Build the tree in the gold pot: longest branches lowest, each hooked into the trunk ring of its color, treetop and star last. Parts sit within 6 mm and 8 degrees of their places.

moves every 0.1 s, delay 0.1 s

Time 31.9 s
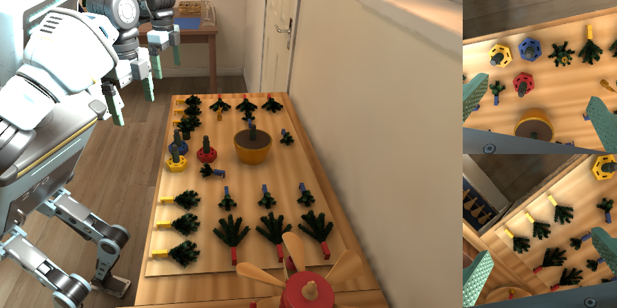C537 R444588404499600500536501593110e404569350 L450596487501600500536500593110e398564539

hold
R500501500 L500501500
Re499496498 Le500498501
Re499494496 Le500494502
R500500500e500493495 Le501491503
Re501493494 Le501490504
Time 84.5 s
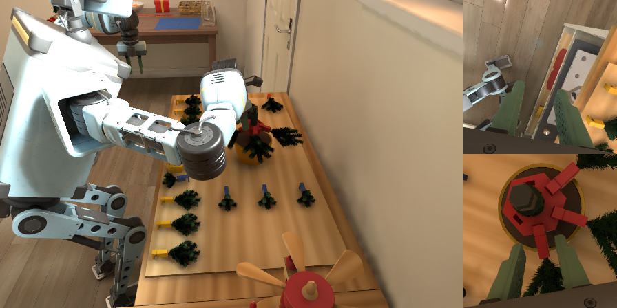C537 R507632465522595522559505420034e485595379 L398633571500600500599500516034e330586605

R460472496490467506500e505486510
R459479495488461507500e506487514 Le499498500
R460483495487460505500e508489519 Le499499500
R463486495487463503500e509490522 Le499500500
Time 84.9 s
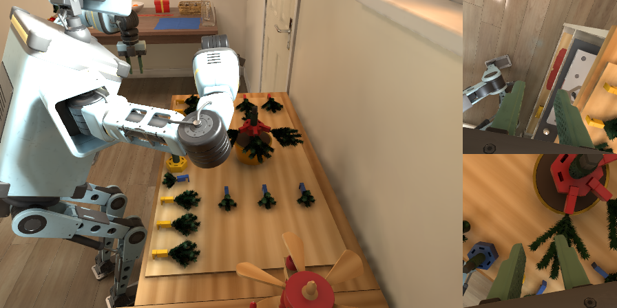C537 R491621464505599514590502457034e487590384 L398633571500600500599500516034e329586605

R468487495488467501500
R477492496492479501500
R486496498497491501500
R493498499499497500500
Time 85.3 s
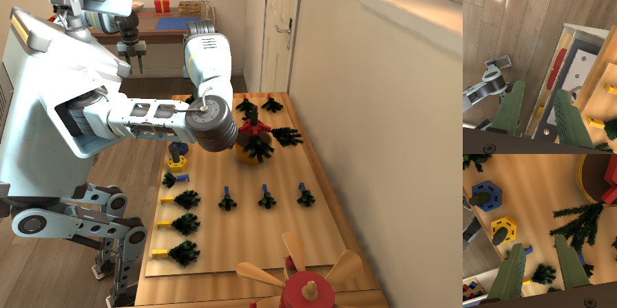C537 R479616462500600500600500495034e490587391 L398633572500600500599500516034e329585605

hold
hold
hold
B500500498
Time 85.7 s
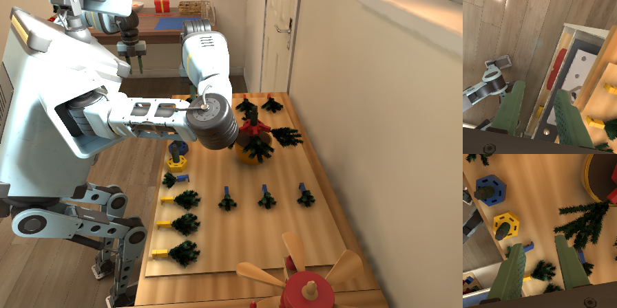C537 R477616462500600500600500496034e490587391 L398633571500600500599500516034e329585605

B500500492
B500500483
B500500474
B500500465
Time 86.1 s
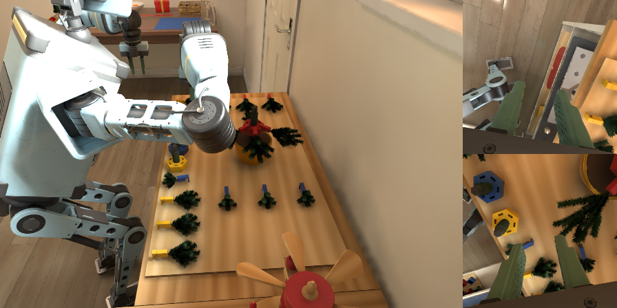C537 R477616457500600500600500492034e487587385 L403633570500600500599500511034e336585607

B500500457
B500499449
B500499443
B500500437
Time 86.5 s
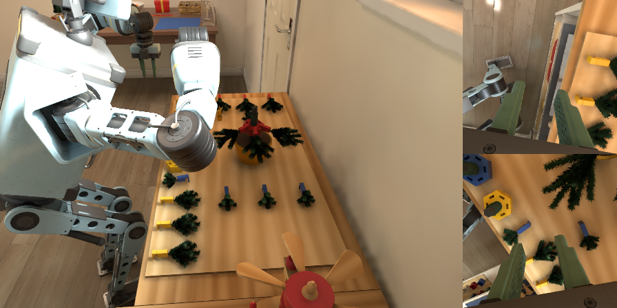C537 R476616439500600500597500477034e474587367 L419633562500600500600500496034e358585608

B500500432
B500500426
B500500423
B499499421
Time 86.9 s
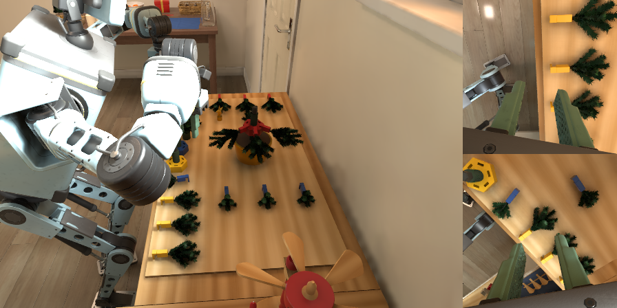C537 R468616415500600500590500457034e451587345 L439633547500600500597500475034e390585605

B499499418
B500500417
B500500419
B500500420
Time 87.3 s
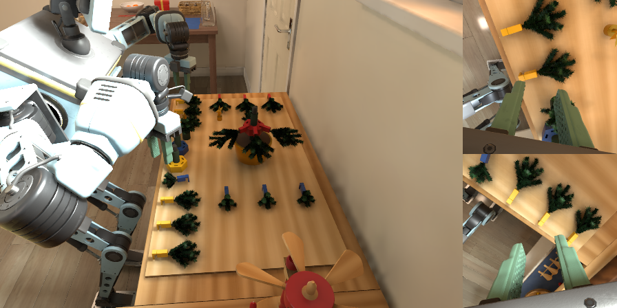C537 R453616390500600500576500436034e419587326 L458633525500600500588500452034e425585593

B500499422
B500499425
B500500429
B500500435
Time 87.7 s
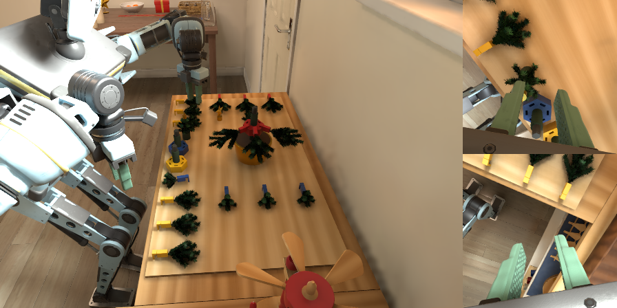C537 R435616370500600500560500420034e387587316 L470633500500600500574500433034e453585575

B500500441
B500500447
B500500454
B500499462
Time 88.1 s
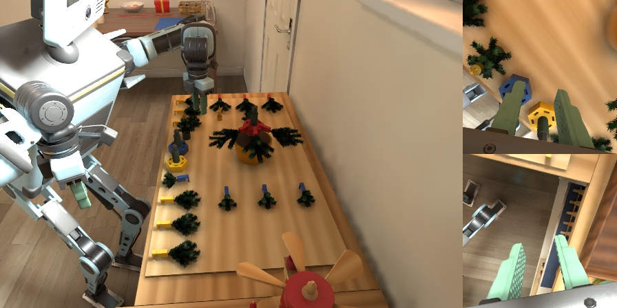C537 R421616360500600500547500412034e368587313 L475633484500600500564500423034e467585562

B500499471
B500500479
B500500488
hold
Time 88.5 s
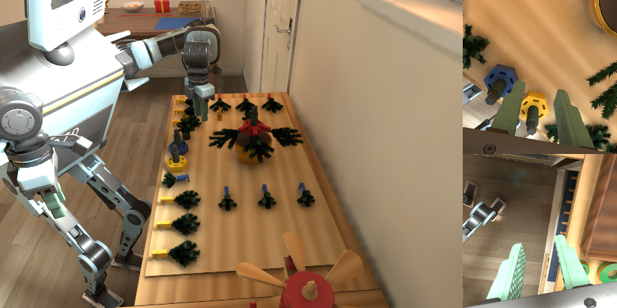C537 R412616355500600500540500408034e354587313 L476633474500600500557500418034e476585551

hold
L503501505 B500500500
L508502513500499500500
L520505528501495499500
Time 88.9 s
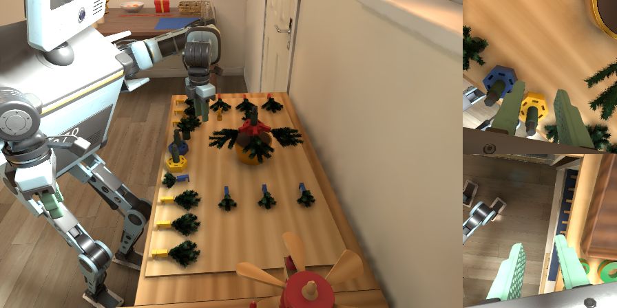C537 R412616355500600500540500408034e353587313 L478634477500600500557500418034e476586553

L531507543502491497500
L538509556503486496500
L541510561504483496500
L543510563505481496500
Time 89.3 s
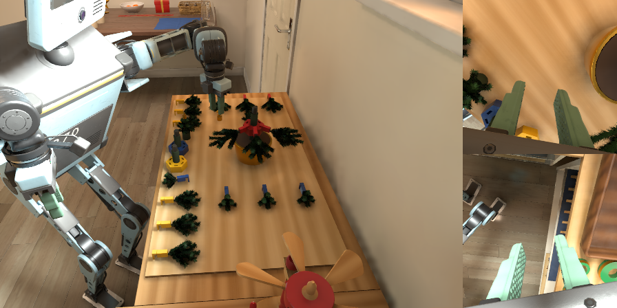C537 R412616355500600500540500408034e353587313 L493637498504600504572500430034e464593567

L543510564506481495500
L543511564506480495500
L543512564506480496500
L543511564507481497500
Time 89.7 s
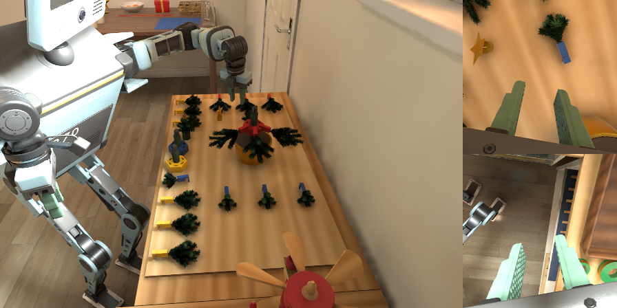C537 R412616355500600500540500408034e353587313 L512642526507599513589500454034e457596574

L543511563507481497500
L542512562507480497500
Re500500501 L541513562507481498500e513497490
Re500500501 L539512558507483498500e518495486
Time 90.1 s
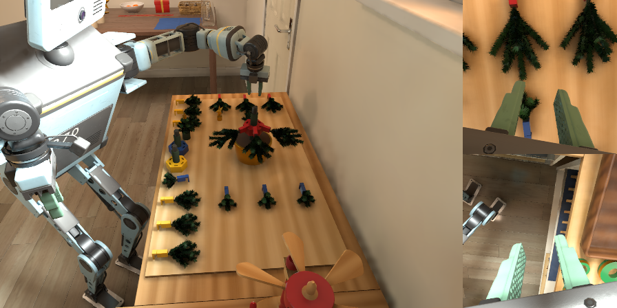C537 R412616355500600500540500408034e353587313 L530648553503597524598501482034e459596572

L537512554506484498500e522498482
L533512547505487499500e524500479
L528512540504491499500e524500477
L525511534503493499500
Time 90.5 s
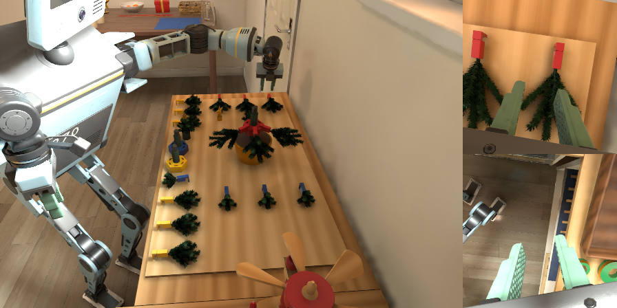C537 R412616355500600500540500408034e353588313 L544653574499595531600501502034e469596563

L518511524502496499500
L511511512
L506507504
hold
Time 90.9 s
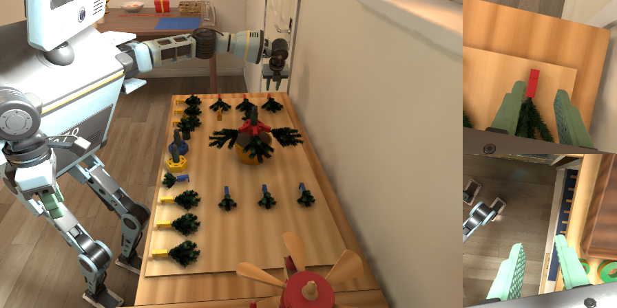C537 R412616355500600500540500408034e353588313 L549657581498595532600501506034e474597556

hold
hold
L497508500500499500500
L494517500500498500500
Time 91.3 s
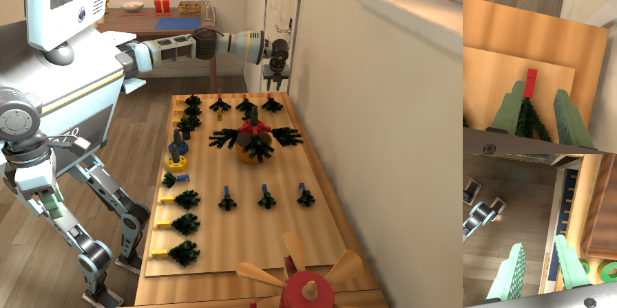C537 R412616355500600500540500408034e353588313 L549658580498595532600500506034e474598556

L493523501
L494525500500499500500
L497520500
L499511500500500500466
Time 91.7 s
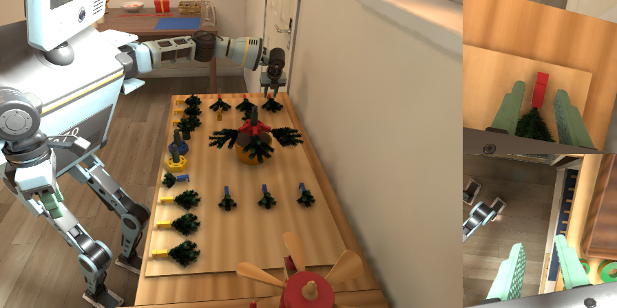C537 R412616355500600500540500408034e353588313 L547668581497594533600500508034e473601557

L500504500
hold
hold
hold
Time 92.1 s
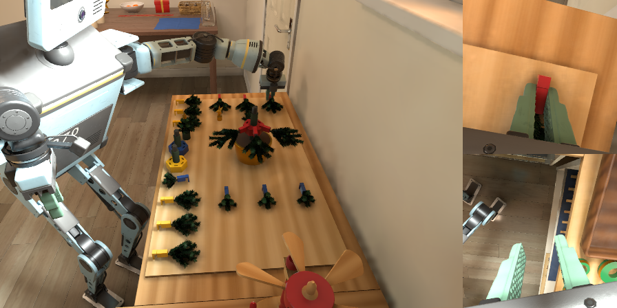C537 R412616355500600500540500408034e353588313 L547669581497594533600500507011e473601557

hold
L500499499
L500494499
L500486498
L497471489500505500500
L494460477500512500500
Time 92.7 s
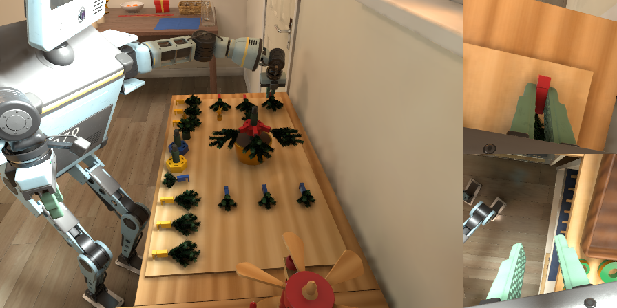C537 R412616355500600500540500408034e353588313 L547665580498594533600500506011e473600558

L492461466499522500500
L491468458499531500500
L491474453500537501500
L490477449500541501500
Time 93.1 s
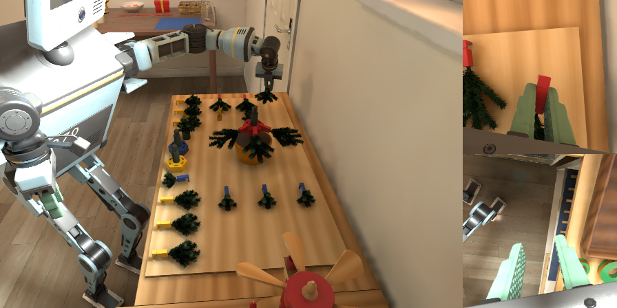C537 R412616355500600500540500408034e353588313 L542648562513594530593500462011e463596569

L489480447499543501500
L488482445499544501500
L488484445500544501500
L488485445500544501500
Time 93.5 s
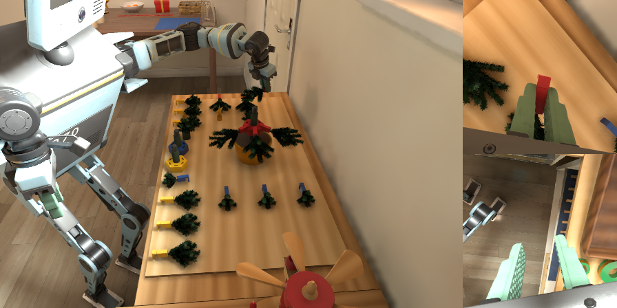C537 R412616355500600500540500408034e353588313 L537639539528594517551501414011e459596572

L487487445499545501500
L486488446499545501500
L486490447499545501500
L487491448499546501500
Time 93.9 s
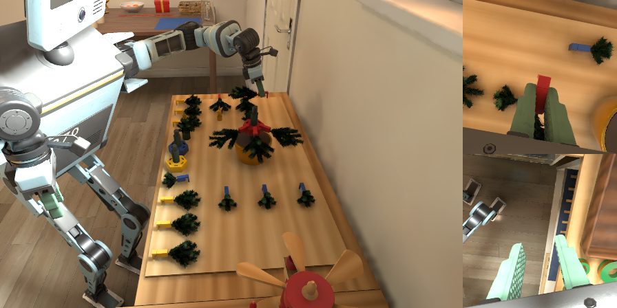C537 R412616355500600500540500408034e353588313 L530634516532594496486501401011e460595571

L487492451499546501500
L486493454499546501500
L486495456499548500500
L487497460500548500500
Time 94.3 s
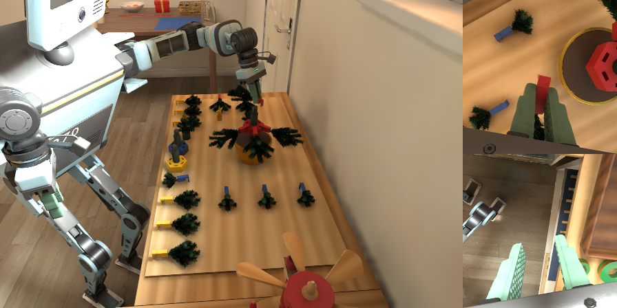C537 R412616355500600500540500408034e353588313 L524631495522595476425500434011e465594567

L489499468500545500500
L490503476500541501500
L493505486499530501500
L497506494499517500500
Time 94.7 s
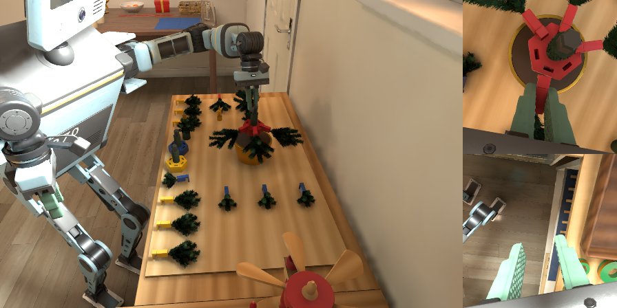C537 R412616355500600500540500408034e353588313 L520631484504595468401500487011e471594561

L499504498500508500500
hold
hold
hold
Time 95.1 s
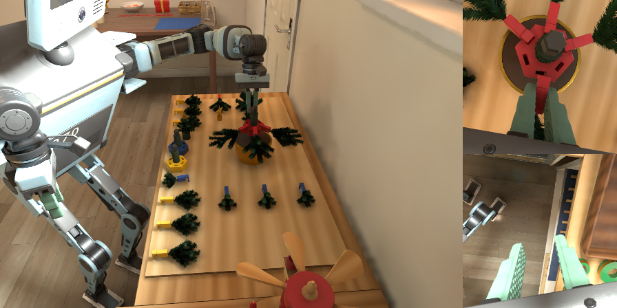C537 R412616355500600500540500408034e353588313 L519632484502595468400500494011e471595560

L501499499502499500500
L502498497504499500500
L502500497
L501502499
L500503500
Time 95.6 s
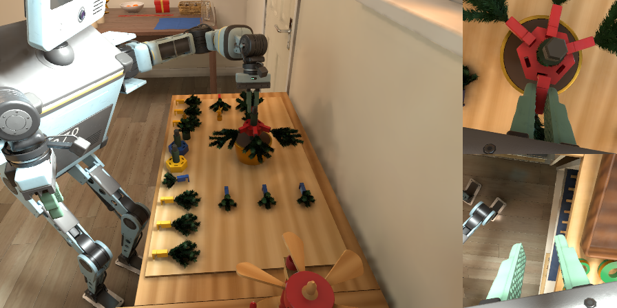C537 R412616355500600500540500408034e353588313 L520632483502596471400500493011e473594558

L500503501
L500505500
L499507500
L499506500
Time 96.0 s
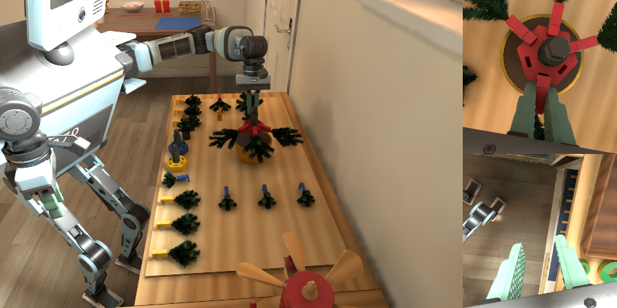C537 R412616355500600500540500408034e353588313 L520634483502596471400500493011e472595558

hold
hold
hold
L500506501
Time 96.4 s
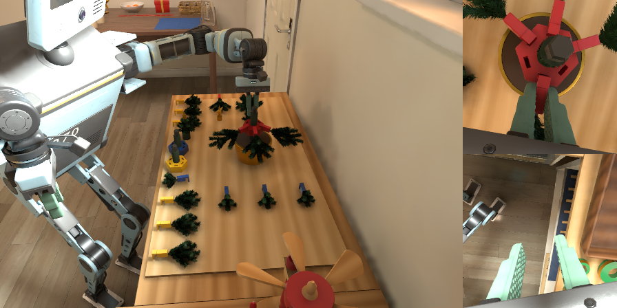C537 R412616355500600500540500408034e353588313 L520635483502596471400500493011e472595558

L500512501
L500510500
L500505500500500500513
hold
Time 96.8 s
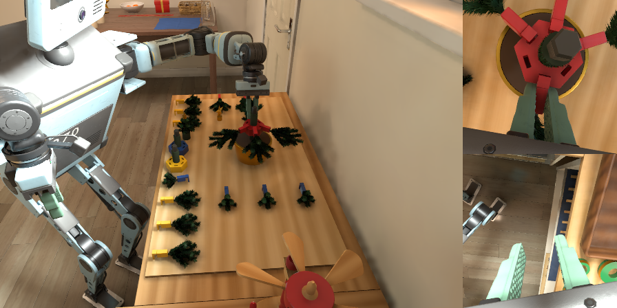C537 R412616355500600500540500408034e353588313 L520639483502596471400500493019e472596559

hold
hold
L500498500500500500510
L501494500
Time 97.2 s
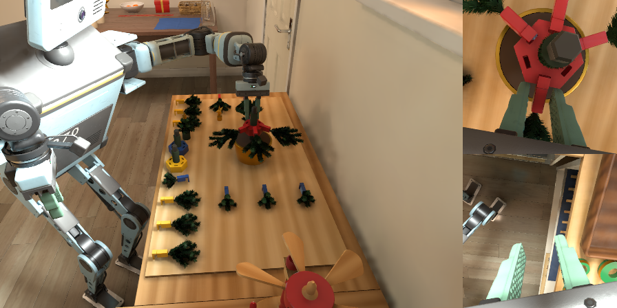C537 R412616355500600500540500408034e353588313 L520639483502596471400500493034e472596559

L504489502500498500500
L515486507501490500500
L527487512501479500500
L532495514501466500500
